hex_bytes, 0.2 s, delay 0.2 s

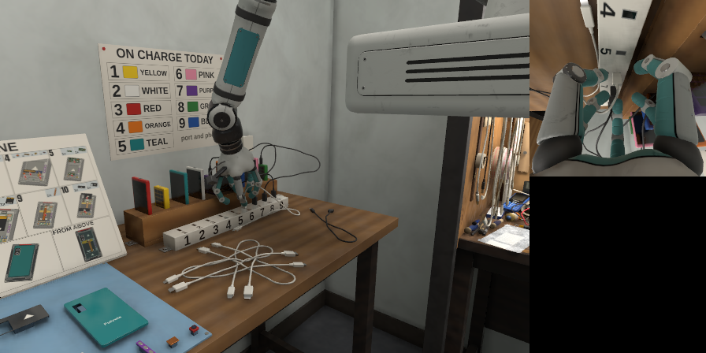R -63 275 961, 16 91 38, -7 -37 92, 45, tips 0 -37 147, 48 -16 147, 19 26 146, -13 18 146, -21 -7 147. Base. Camera 354, 0 23 97, 100 1 0

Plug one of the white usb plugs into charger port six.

84D7D36C880C8037FCB58800800800800800800800800800800800800800800800800800800
